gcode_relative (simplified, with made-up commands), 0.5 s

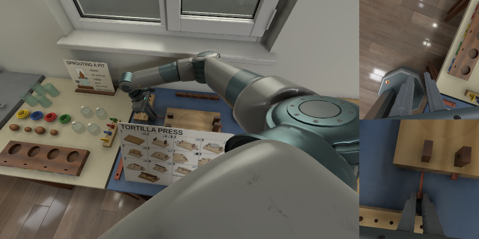R 584 -214 23, -21 -22 -95, -72 69 0, 13. L 404 390 348, 0 0 -100, 96 -26 0, 23. Base. Head -37 57. Camera 111 -40 740, 43 -33 -84, -60 -80 0

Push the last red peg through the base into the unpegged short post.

T1 G91 G1 X-7.6 Y-6.9 Z0.1 A0.0 B0.0 C0.0 S0.0
